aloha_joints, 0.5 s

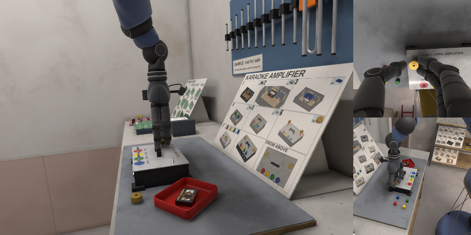R joints 136 13 -128 111 -51 33 -63, 681 15 85, 0 0 -100, -37 -93 0, 24, tips 0 -24 176, 15 22 178, -15 23 178. Torso joints 450. Base. Camera 419 -614 252, 45 88 -16, 88 -46 -7
[2.370, 0.221, -2.235, 1.932, -0.883, 0.578, -1.108, 0.16, 0.000, -0.024, 0.176, 0.015, 0.022, 0.178, -0.015, 0.023, 0.178, 0.450, 0.000, 0.000, 0.000]

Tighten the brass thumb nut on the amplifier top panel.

[2.451, 0.161, -2.352, 1.954, -0.716, 0.603, -2.045, 0.15, 0.000, -0.023, 0.176, 0.015, 0.022, 0.178, -0.015, 0.022, 0.179, 0.451, 0.000, 0.000, 0.000]
